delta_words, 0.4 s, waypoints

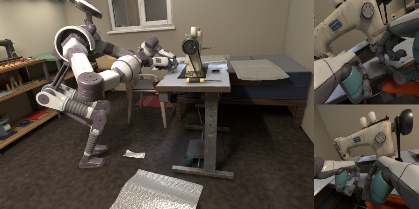R 39 334 1475, 27 63 73, 96 -17 -21, 3, tips 24 41 133, 26 76 135, 9 54 92. L 77 369 1548, 10 99 -3, -98 10 19, 7, tips 25 -39 132, 26 -76 135, 8 -56 79. Base. Camera 1132, -3 39 92, 100 8 0

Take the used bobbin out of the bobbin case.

R right 0 tipaway 0 close 1t500500500i501501500m500500499 L down 2 close 7t501490496i501508496m500500500 B500500500
